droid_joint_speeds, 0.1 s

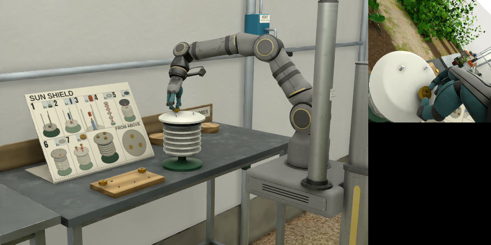R joints 0 31 21 72 27 81 -97, 470 206 1032, 1 0 -100, -34 94 0, 11, tips 14 22 91, 15 55 93, 5 37 62. Torso joints 516. Base. Camera -686 1350 1355, 68 -70 -22, -72 -70 0

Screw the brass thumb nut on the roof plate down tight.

[0.04, -0.88, -0.22, 1.23, 0.42, -1.44, 1.22, 0.88, 0.000, 0.011, 0.000, 0.001, 0.015, -0.004, 0.000, 0.000, 0.000, -0.001, 0.000, 0.000, 0.00]
